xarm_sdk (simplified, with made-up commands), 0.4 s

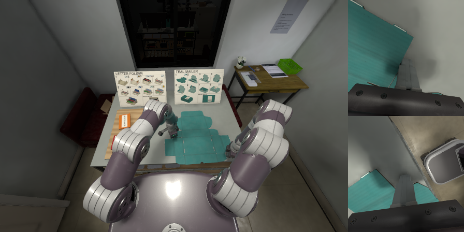R 309 -389 12, 0 0 -100, -94 35 0, 0. L 469 -3 12, 1 0 -100, 94 34 1, 0. Base. Camera 18 -2 864, 60 -2 -80, -4 -100 0
right.set_servo_cartesian([308.8, -388.5, 12.0, 179.8, 0.0, -110.5])
right.set_gripper_position(0)
left.set_servo_cartesian([469.3, -3.1, 12.3, 179.6, 0.0, 110.1])
left.set_gripper_position(0)
base.move(0.0, 0.0, 0.0)

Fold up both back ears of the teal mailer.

right.set_servo_cartesian([297.3, -408.0, 11.1, 179.7, 0.1, -110.6])
left.set_servo_cartesian([471.0, -28.9, 11.9, 179.9, 0.3, 110.0])
